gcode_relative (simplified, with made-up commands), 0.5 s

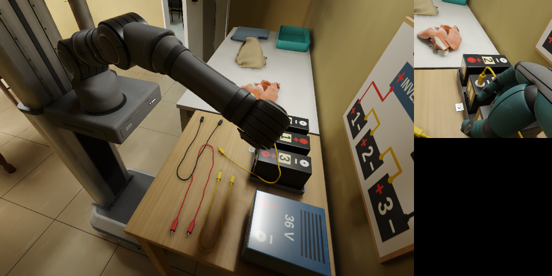R 566 -28 186, -39 31 -87, 61 79 0, 19, tips 13 17 104, 13 62 106, 5 37 62. Base. Camera 571 -425 545, -21 67 -71, 95 32 2

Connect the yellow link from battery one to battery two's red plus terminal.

G91 G1 X-25.4 Y19.2 Z-78.2 A5.6 B7.1 C0.4 S19.4
